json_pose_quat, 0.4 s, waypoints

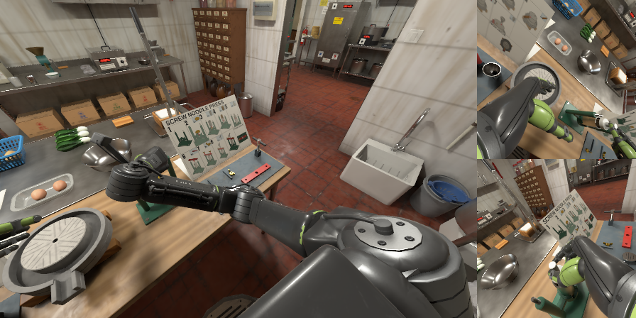R 592 15 236, 73 35 -59, 42 -91 -1, 5, tips 16 31 124, 16 58 125, 7 45 63, -10 43 56, -22 42 51. L 470 259 269, 44 -77 -46, -57 -64 51, 96, tips 15 12 123, 21 -106 124, 4 -106 125, -13 -107 122, -28 -104 102. Base. Camera 93 -41 606, 62 -39 -68, -53 -85 0
{"right": {"position": [0.592, 0.015, 0.236], "rotation": [0.102, -0.870, -0.192, -0.442], "gripper": 0.005, "thumb": [0.016, 0.031, 0.124], "index": [0.016, 0.058, 0.125], "middle": [0.007, 0.045, 0.063], "ring": [-0.010, 0.043, 0.056], "little": [-0.022, 0.042, 0.051]}, "left": {"position": [0.470, 0.259, 0.269], "rotation": [0.384, 0.835, -0.183, 0.349], "gripper": 0.096, "thumb": [0.015, 0.012, 0.123], "index": [0.021, -0.106, 0.124], "middle": [0.004, -0.106, 0.125], "ring": [-0.013, -0.107, 0.122], "little": [-0.028, -0.104, 0.102]}, "base": [0.000, 0.000, 0.000]}

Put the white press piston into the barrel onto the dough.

{"right": {"position": [0.592, 0.016, 0.230], "rotation": [0.113, -0.872, -0.186, -0.438], "gripper": 0.000, "thumb": [0.017, 0.048, 0.118], "index": [0.019, 0.041, 0.118], "middle": [0.007, 0.045, 0.062], "ring": [-0.010, 0.042, 0.056], "little": [-0.021, 0.041, 0.052]}, "left": {"position": [0.470, 0.258, 0.269]}}
